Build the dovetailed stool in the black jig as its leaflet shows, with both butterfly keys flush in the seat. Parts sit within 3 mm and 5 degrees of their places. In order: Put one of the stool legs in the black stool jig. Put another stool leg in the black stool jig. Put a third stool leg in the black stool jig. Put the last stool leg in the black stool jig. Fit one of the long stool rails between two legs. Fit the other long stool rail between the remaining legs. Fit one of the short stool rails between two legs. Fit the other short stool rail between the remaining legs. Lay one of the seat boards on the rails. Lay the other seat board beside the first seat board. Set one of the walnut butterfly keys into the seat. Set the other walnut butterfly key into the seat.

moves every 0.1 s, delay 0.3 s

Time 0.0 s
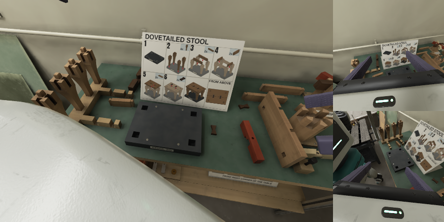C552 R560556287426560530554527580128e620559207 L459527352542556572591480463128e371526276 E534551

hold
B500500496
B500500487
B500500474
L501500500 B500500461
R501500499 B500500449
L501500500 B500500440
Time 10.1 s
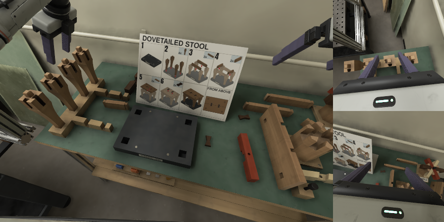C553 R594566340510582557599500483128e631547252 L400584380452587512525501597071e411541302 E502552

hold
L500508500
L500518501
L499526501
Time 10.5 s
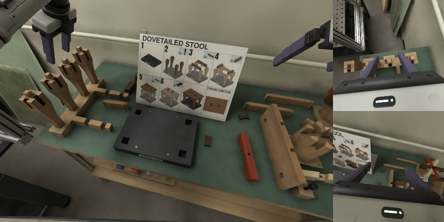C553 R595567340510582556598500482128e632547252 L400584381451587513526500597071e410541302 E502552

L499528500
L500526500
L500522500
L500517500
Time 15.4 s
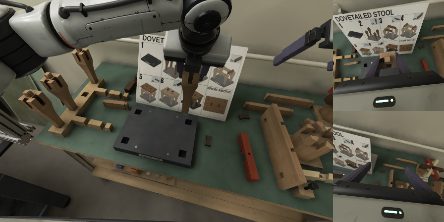C552 R595567340510582556598500482128e631546252 L522580343511586549597501477048e439534308 E502552

hold
L500500499
hold
hold
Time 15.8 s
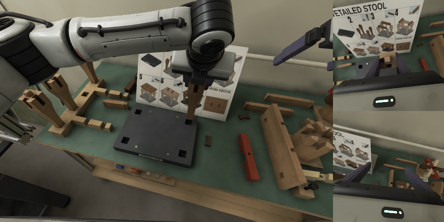C553 R595567340510582556598500482128e632546252 L525587342513586549597500475048e442538308 E502552

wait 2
L500501500
L500503500
L500504500
L500505500
L499505500
L499505500
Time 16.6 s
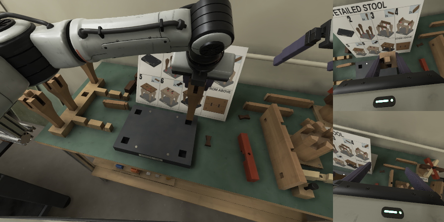C552 R595567340510582556598500482128e632546252 L525588342513586549597500475048e442538308 E502552

L500505500
L500505500
L500505500
L499505500
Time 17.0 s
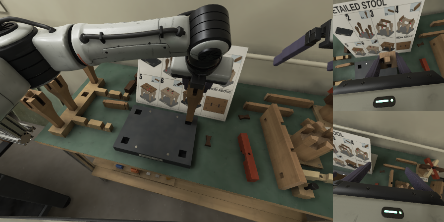C553 R595567340510582556598500482128e632546252 L525590342513586549597500475048e441540308 E502552

L499505500
L500505500
L500505500
L500505500
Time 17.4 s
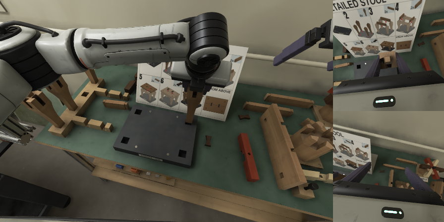C553 R595567340510582556598500482128e632546252 L525592342513586549597500475048e441541308 E502552

L500505500
L500504500
L500504500
L500505500
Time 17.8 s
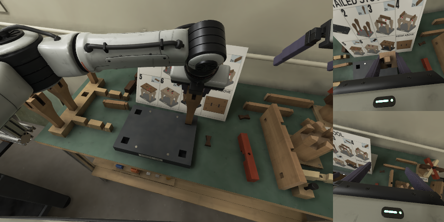C553 R595567340510582556598500482128e632546252 L525595342513586549597500475048e441542308 E502552

L500505500
L500505500
L500504500
L500504500
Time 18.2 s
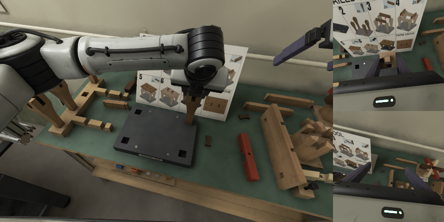C552 R595567340510582556598500482128e632546252 L525597342513587549597500475048e441543308 E502552

L500505500
L500505500
L500505500
L500505500
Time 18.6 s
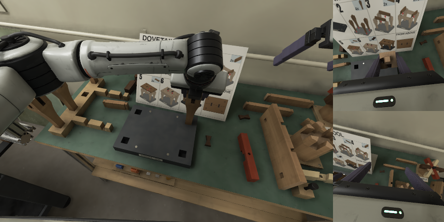C552 R595567340510582556598500482128e632546252 L525599342513586549597500475048e441544307 E502552

L500504500500500500518
hold
hold
hold
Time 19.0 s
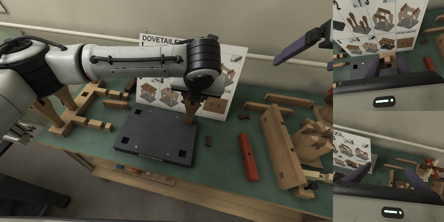C552 R595567340510582556598500482128e632546252 L525602342513586549597500475048e441546307 E502552

hold
hold
hold
hold
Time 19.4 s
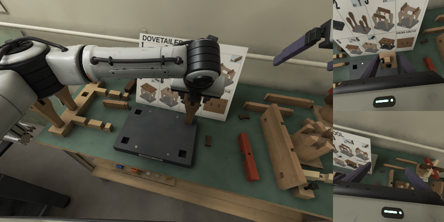C552 R595567340510582556598500482128e632546252 L525602342513586549597500475066e441546307 E502552

L500487500
L499473500
L496458499500499500500
L487451500500497500506e492470500
L467460500500491500500e478475499
L447477499500485500500e468489498
